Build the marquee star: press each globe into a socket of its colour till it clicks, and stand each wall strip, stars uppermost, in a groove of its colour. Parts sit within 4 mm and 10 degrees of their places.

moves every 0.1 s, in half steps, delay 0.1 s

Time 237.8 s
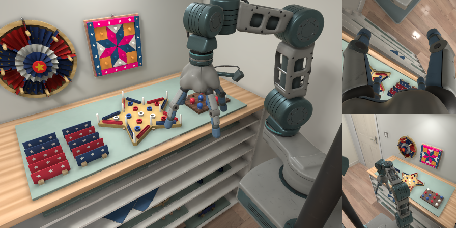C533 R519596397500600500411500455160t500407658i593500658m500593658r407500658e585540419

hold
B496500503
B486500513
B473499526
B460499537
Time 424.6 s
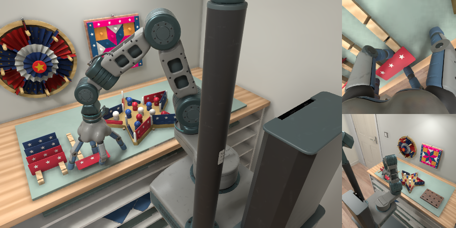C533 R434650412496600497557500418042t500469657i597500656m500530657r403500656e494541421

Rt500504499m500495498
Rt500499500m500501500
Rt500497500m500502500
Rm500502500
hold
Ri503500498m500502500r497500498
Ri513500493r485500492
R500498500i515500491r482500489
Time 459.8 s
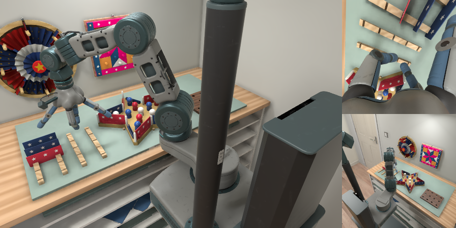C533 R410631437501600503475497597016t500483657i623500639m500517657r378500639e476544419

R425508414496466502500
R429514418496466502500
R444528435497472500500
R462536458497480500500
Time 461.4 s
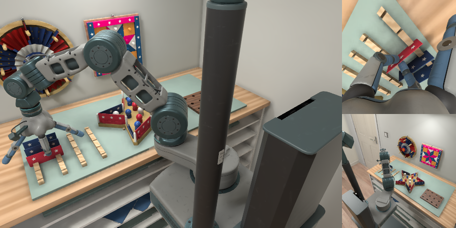C533 R389643413500600500443500582001t500489657i624500638m500510658r376500638e456553410

Rt500501500m500499500
R500486500t500508495i497500502m500486491r502500502
R500462500t500516489i494500505m500473481r505500504
R506436508500494500500t500522484i493500506m500466472r507500506
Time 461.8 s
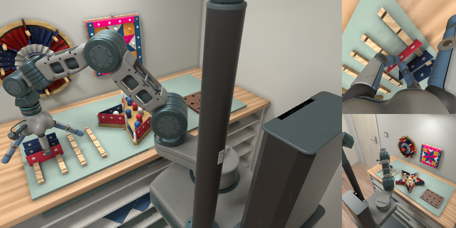C533 R389641413500600500443500582000t500491657i622500639m500507657r377500639e457553410

R513418524500486500500i493500505r507500505
R525424549500478500500i493500505r507500505
R540452574500472500500i493500505m500467474r507500505
R550480592500468500500i493500505r507500505e548488554
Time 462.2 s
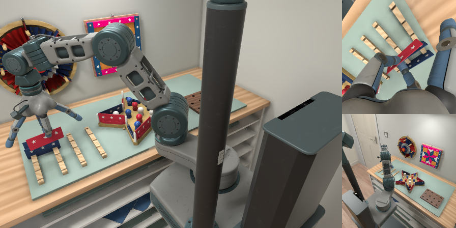C533 R391627418499600500436500577000t500492656i615500645m500506656r384500645e462549412

R553494598499466501500i493500505r507500505e546492556
R553500598499466501500i493500504r507500504e543494550
R550500595500466500500i493500504r507500504e539494546
R551500597500468500500t500521486i492500504r507500504
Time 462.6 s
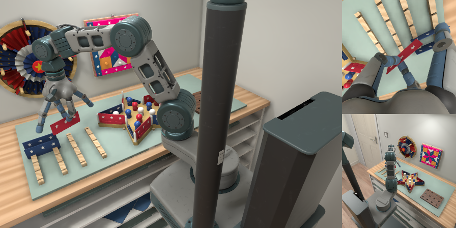C533 R403625440498600499417499556000t500492656i606500651m500506656r393500651e472547423

R553500598500468500500i493500504
R553500598500466500500r505500503
R553500598500466500500i497500502r505500503
R553500598500468500500
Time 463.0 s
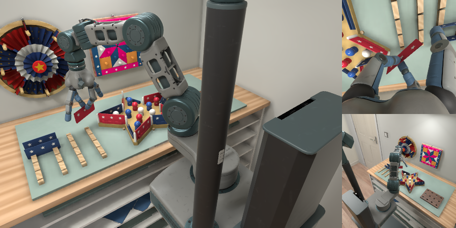C533 R413625459498600499407499537000t500492656i599500655m500506656r399500654e480546433

R551500597501468501500
R551500597501466501500
R551500597501466501500
R551500597500466500500
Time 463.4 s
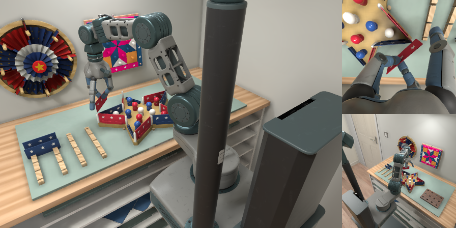C533 R425625482498600498401498510000t500492656i598500656m500506656r403500656e486547442

R551500597500466500500
R547504587499470501500
R538512570501476501500
R524514545501484501500
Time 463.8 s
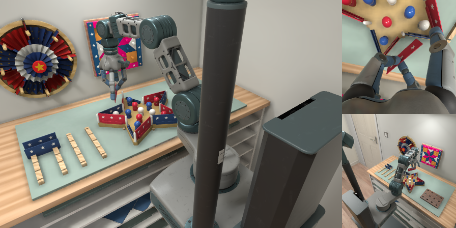C533 R436625501498600497401497487000t500492656i598500656m500506656r403500656e489552453

R510508518
R502500504
hold
hold
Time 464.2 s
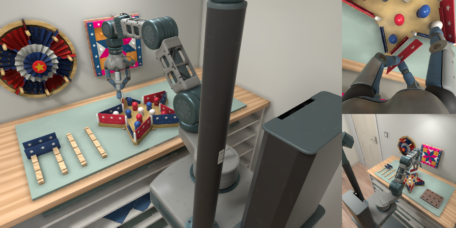C533 R438627505497600497402497482000t500492656i598500656m500506656r403500656e490553457

hold
hold
R500514500
R503528500501500499500
R510532501
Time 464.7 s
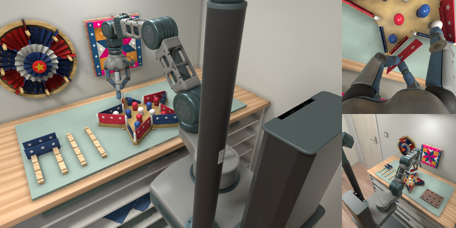C533 R438628505497600498402497482000t500492656i598500656m500506656r403500656e490553457

R514526503
R511526503
R504530501
R499534499
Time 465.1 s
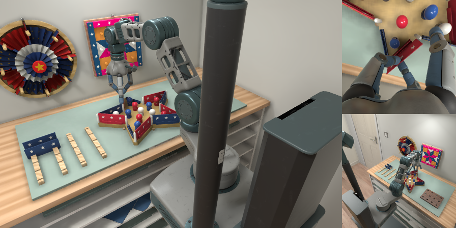C533 R440633506498600498402498482000t500492656i598500656m500506656r403500656e491554457

R499530499
R500518500
hold
hold
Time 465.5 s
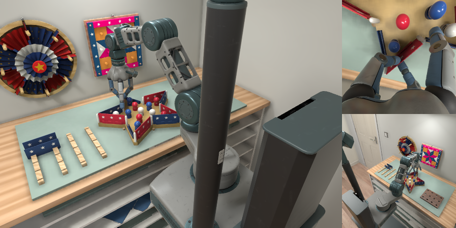C533 R440639506498600498402498482000t500492656i598500656m500506656r403500656e490555458

R500502500t500516490m500474481
R500500500t500505497m500491495
Rt500499500m500501500
R500496500t500497500m500503500
R497476497t500495500m500505500
R491458489500504500500t500492500i513500493m500509499r487500493
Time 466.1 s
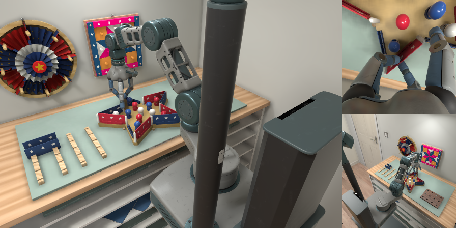C533 R440639506498600498402498482000t500490656i598500656m500509657r403500656e490555458

R472458460499516499500t500493501i519500488m500508500r482500489
R452472432499526499500t500497501i518500488r481500488
R437486418500530500500m500502501r486500490
R437494415500532500500i510500492r489500491
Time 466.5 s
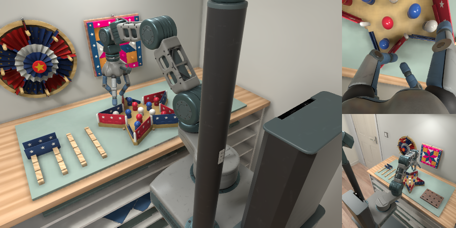C533 R434632498498600498400498492015t500482657i613500647m500517657r388500648e488552453

R439498414499534499500
R437500412500532497500i506500495
R436500414501532499500t500499500r498500498e467500462
R437500415500532500500
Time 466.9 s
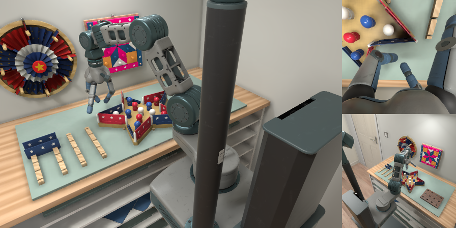C533 R423631482498600498401498514015t500483657i622500640m500517657r378500640e481549443

R440500415500532500500r499500499
R437500412500532500500
R436500414500532500500
R439500416499532499500
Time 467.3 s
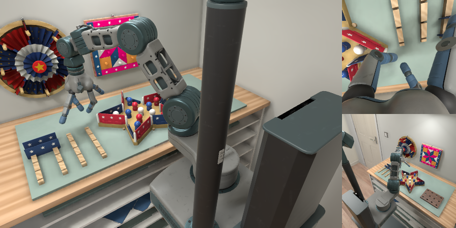C533 R408631461499600500408499539016t500482657i624500638m500517657r376500638e474550435

R437500415499532499500
R436500414500532500500
R437500415500532500500
R439502414500532500500
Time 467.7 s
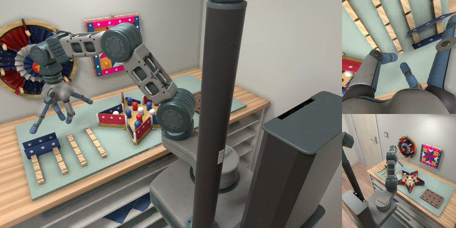C533 R394631443500600500420500560016t500482657i624500638m500517657r376500638e463552425

R437508415500532500500
R442516419500530500500
R456528439500524500500
R471534461501518501500
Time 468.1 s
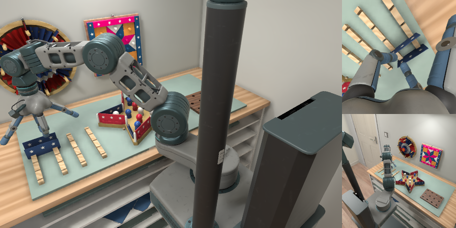C533 R381633425500600500436501577016t500482657i624500638m500517657r376500638e452557415

R486524483
hold
R501500499499500501500
hold
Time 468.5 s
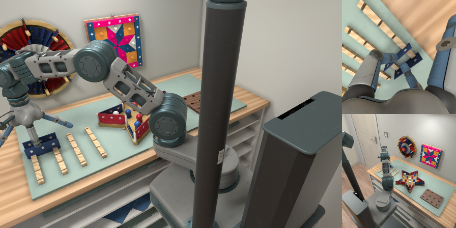C533 R377638419500600500443500582016t500482657i624500638m500517657r376500638e448560412

R501500501500500500500
hold
hold
R499516501t500504500m500495500
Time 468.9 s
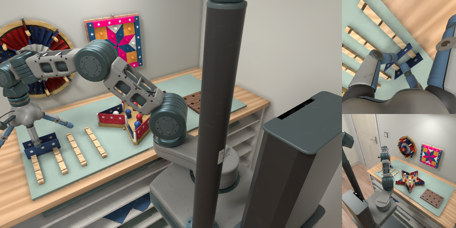C533 R378638419500600500443500582016t500482657i624500638m500517657r376500638e449560412

R499532501
R500530503t500505500m500495500
R501518501t500505500m500495500
Rt500505500m500495500
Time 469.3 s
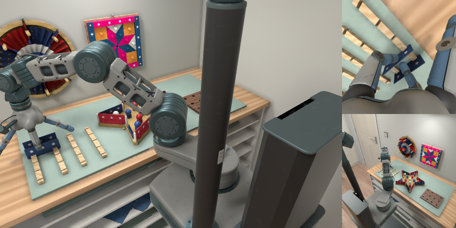C533 R377642420500600500443500582009t500485657i624500638m500513658r376500638e448561413

Rt500505500m500495500
Rt500505500m500495500
R500494500t500504498m500493496r501500501
R500472500t500512492i497500503m500479486r503500503
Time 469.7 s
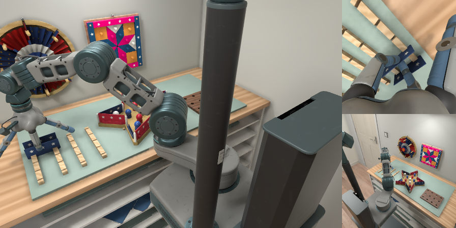C533 R378643420500600500443500582000t500491658i624500638m500509658r376500638e448561413

R503446500500498500500t500520485i494500505m500468474r506500505
R516428504500488500500t500522484i493500506m500467473r507500506
R530422509500478500500i493500505m500467474r507500505
R553440517500468500500i493500505r507500505
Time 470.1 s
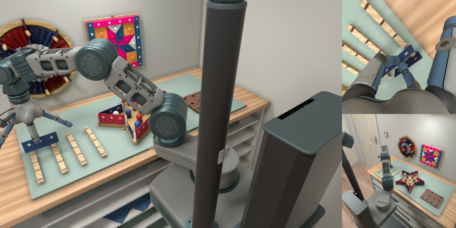C533 R378636420500600500442500581000t500492656i620500642m500507657r380500641e450558412

R570464523500462500500i493500505r507500505
R580486524500462500500i493500505r507500505
R581496525500462500500i493500505r507500505
R583500524501460499500i493500504r507500504
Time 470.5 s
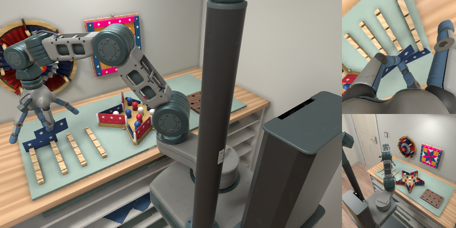C533 R392625424499600500422499562000t500492656i611500648m500507657r389500648e464549416

R584498525501460499500i493500504r507500504
R584498525500460500500i494500503r508500504
R583500527500460500500i494500503r507500504
R581500525500462500500
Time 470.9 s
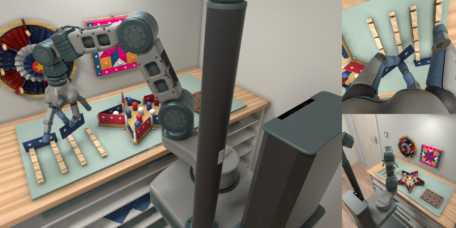C533 R410625430498600501407498537000t500492656i603500653m500507657r397500653e481542420

R581500525501462499500i496500502r503500502
R583500524501460499500e577490518
R581500525500460500500
R583498527500460500500
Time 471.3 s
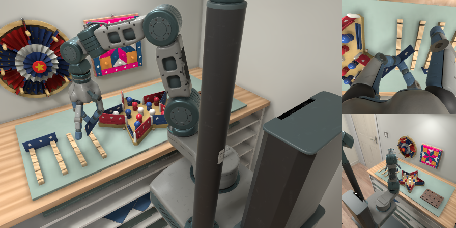C533 R427625435497600501400497508000t500492656i599500655m500507657r402500656e497539423

R581498525501462499500
R583500524501462499500
R581502525500462500500
R573508523500464500500
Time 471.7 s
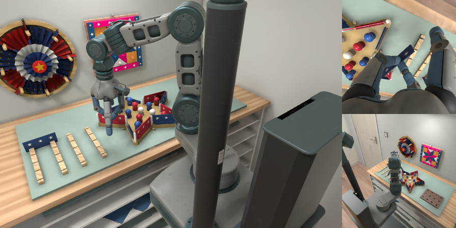C533 R444625440496600501402497479000t500492656i598500656m500507657r402500656e514538425

R560512519501470499500
R534510511500484497500
R510504504499494499500
hold
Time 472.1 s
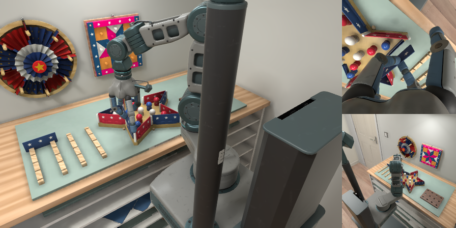C533 R457627444496600501409497459000t500492656i598500656m500507657r402500656e525538425

hold
hold
R501514501
R504528501500500497500
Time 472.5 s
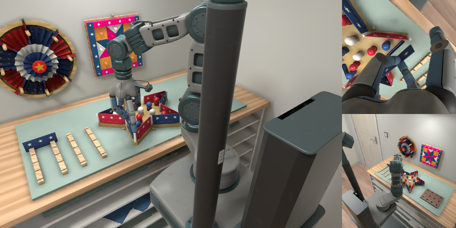C533 R457627444496600500409497458000t500492656i598500656m500507657r402500656e525538425

R510530504
R511526505
R510528504
R504530501
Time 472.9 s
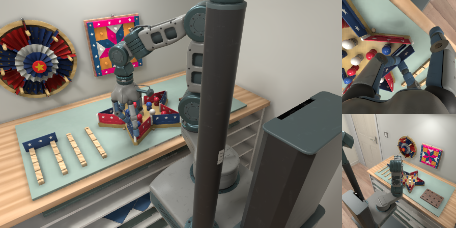C533 R458632445498600500409498459000t500492656i598500656m500507657r402500656e523538426

R499532499
R499530499
R500520500
hold
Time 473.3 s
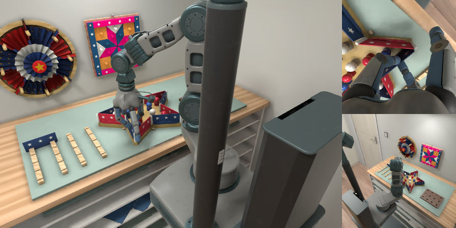C533 R459639445498600500409498458000t500492656i598500656m500507657r402500656e520538427

hold
Rt500516490m500474481
R500500500t500506497m500491495
Rt500499500m500501500
R499496501t500497500m500503500
R494476500500504500500t500495500m500505500
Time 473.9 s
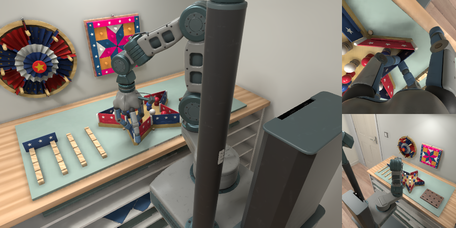C533 R459639445498600500409498458000t500491656i598500656m500508657r402500656e520538427

R486456497500508500500t500492500i513500493m500509500r487500493
R459456491500518500500i515500491r485500491
R432472487499530499500t500496501i515500491m500505500r485500491
R415488485499538499500i514500490r488500491
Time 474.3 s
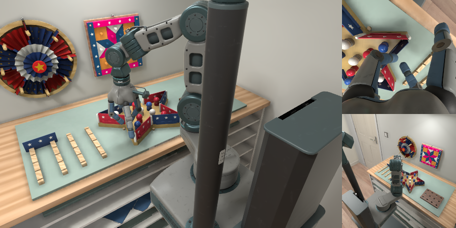C533 R455632445497600500406498465013t500484656i607500651m500515657r393500652e520538426

R412496485500540500500i512500491r488500491
R415500485500538500500i509500492r491500492
R413500486500538500500
R412500485500538500500r497500497
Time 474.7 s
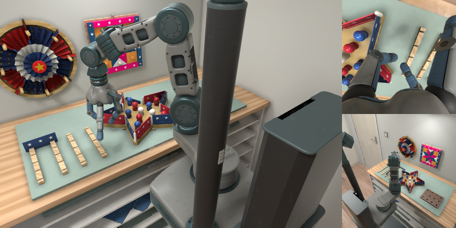C533 R435631441499600500400499496016t500482657i622500640m500517657r378500640e503539426

R413500483500538500500
R415500485501538501500i501500499
R415500485501538501500r499500499
R413500483500538503500
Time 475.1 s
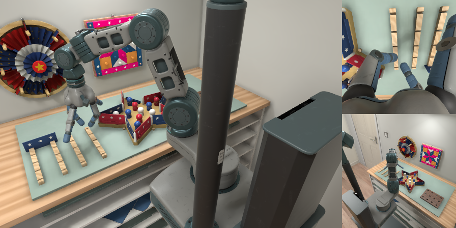C533 R416631438500600500403500524016t500482657i624500639m500517657r377500639e486542424

R413500483499538501500
R415500485500538500500
R415500485500538500500
R415502485501538501500
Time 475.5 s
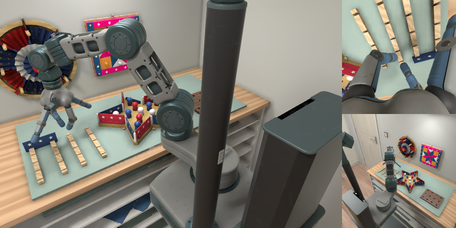C533 R400631434500600500412500548016t500483657i624500638m500517657r376500638e469548422

R413504486501538501500
R413508486500538500500
R416514486499536501500
R433528489500530503500
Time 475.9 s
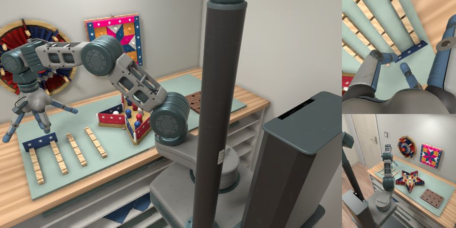C533 R382632431501600500429501571016t500482657i624500638m500517657r376500638e452559418

R453534491501524501500
R474524495501514501500
hold
hold
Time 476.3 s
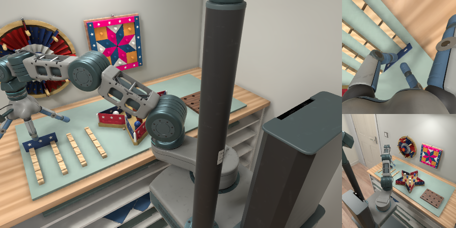C533 R371638429501600500443500582016t500483657i624500638m500517657r376500638e441569415

hold
hold
R500516500t500505500m500496500
R501532501
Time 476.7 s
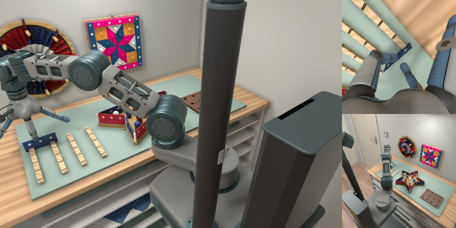C533 R371638429500600500443500582016t500483657i624500638m500517657r376500638e442569415

R501530501t500505500m500496500
R500518500t500505500m500496500
Rt500505500m500496500
Rt500505500m500496500
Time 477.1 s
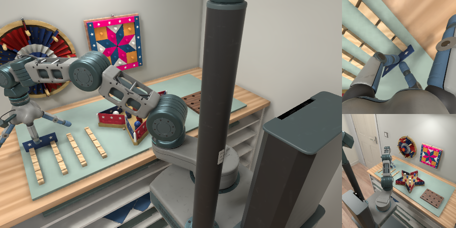C533 R371643429500600500443500582004t500489658i624500638m500512657r376500638e441569416

Rt500504500m500496500
R500496500t500501500m500499500
R500476500t500509494i498500501m500486492r502500501
R503450503t500518488i495500504m500474481r505500504
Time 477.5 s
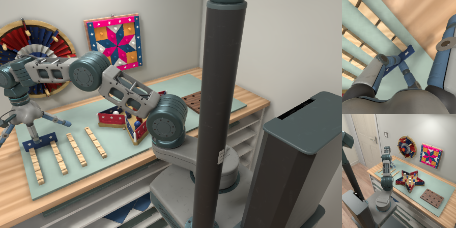C533 R371643429500600500443500582000t500492658i624500638m500511658r376500638e441569416

R513424512500508500500t500523483i493500506m500466473r507500506
R526414528500516500500i493500505r507500505
R546436550500522500500t500521485i493500505r507500505
R564466569501528499500i493500505r507500505
